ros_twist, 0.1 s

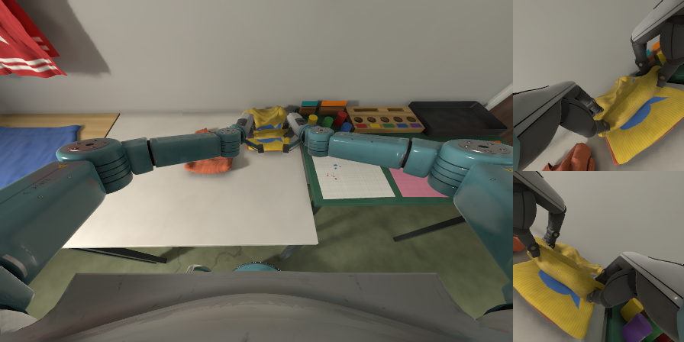R 640 -115 855, 41 20 -89, 89 11 43, 2, tips 15 33 126, 21 50 126, 8 50 126. L 638 16 856, 41 -20 -89, -90 9 -43, 2, tips 14 -32 125, 21 -50 126, 3 -50 127. Base. Head 0 57. Camera 140 0 1345, 54 0 -84, 0 -100 0

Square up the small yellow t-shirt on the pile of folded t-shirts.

right_twist: {linear: {x: -0.014, y: -0.005, z: -0.014}, angular: {x: -0.01, y: 0.02, z: -0.02}}
right_gripper: {position: 0.000}
right_thumb: {thumb_x: 0.000, thumb_y: 0.000, thumb_z: 0.000}
right_index: {index_x: 0.000, index_y: 0.000, index_z: 0.000}
right_middle: {middle_x: 0.000, middle_y: 0.000, middle_z: 0.000}
left_twist: {linear: {x: -0.013, y: 0.001, z: -0.016}, angular: {x: 0.04, y: 0.07, z: 0.02}}
left_gripper: {position: 0.000}
left_thumb: {thumb_x: 0.000, thumb_y: 0.000, thumb_z: 0.000}
left_index: {index_x: 0.000, index_y: 0.000, index_z: 0.000}
left_middle: {middle_x: 0.000, middle_y: 0.000, middle_z: 0.000}
cmd_vel: {linear: {x: 0.000, y: 0.000}, angular: {z: 0.00}}
head: {pan: 0.00, tilt: 0.00}
